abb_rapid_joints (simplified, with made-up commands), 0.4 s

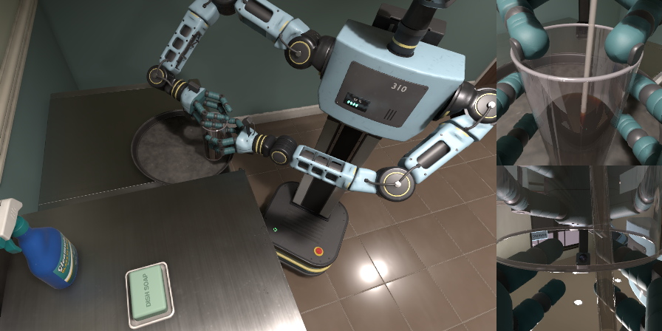R joints 15 111 -57 96 5 93 -43, 295 -374 194, 3 98 -18, -100 3 -1, 24, tips 18 -20 131, 19 20 132, -19 20 131, -19 -20 131. L joints 50 -17 -91 72 -134 11 -87, 294 -390 114, 2 -98 -21, -100 -2 -1, 71, tips 19 41 131, 19 -45 131, -19 -41 131, -19 38 131. Torso joints 711. Camera 850 -74 785, -58 -21 -79, -45 89 10
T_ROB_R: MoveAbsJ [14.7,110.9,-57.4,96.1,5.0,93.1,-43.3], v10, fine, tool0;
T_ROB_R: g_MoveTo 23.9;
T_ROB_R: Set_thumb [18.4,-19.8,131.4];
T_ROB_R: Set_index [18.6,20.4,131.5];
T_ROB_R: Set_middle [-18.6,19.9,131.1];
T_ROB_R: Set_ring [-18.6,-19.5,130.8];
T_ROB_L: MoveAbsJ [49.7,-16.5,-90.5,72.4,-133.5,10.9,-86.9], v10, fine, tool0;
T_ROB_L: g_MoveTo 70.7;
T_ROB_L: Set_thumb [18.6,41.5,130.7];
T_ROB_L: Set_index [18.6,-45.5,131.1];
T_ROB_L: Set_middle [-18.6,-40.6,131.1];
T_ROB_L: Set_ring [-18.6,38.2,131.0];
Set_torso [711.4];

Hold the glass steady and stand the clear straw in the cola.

T_ROB_R: MoveAbsJ [15.3,113.7,-53.6,87.2,-0.5,99.1,-42.0], v150, fine, tool0;
T_ROB_R: g_MoveTo 103.5;
T_ROB_R: Set_thumb [18.4,-63.2,131.8];
T_ROB_R: Set_index [18.6,65.4,130.9];
T_ROB_R: Set_middle [-18.6,63.9,131.5];
T_ROB_R: Set_ring [-18.6,-63.1,131.2];
T_ROB_L: MoveAbsJ [49.7,-16.7,-90.8,71.9,-133.4,10.6,-87.0], v10, fine, tool0;
T_ROB_L: g_MoveTo 77.9;
T_ROB_L: Set_thumb [18.7,46.2,130.9];
T_ROB_L: Set_index [18.6,-50.3,131.0];
T_ROB_L: Set_middle [-18.6,-45.4,130.9];
T_ROB_L: Set_ring [-18.6,42.9,131.0];
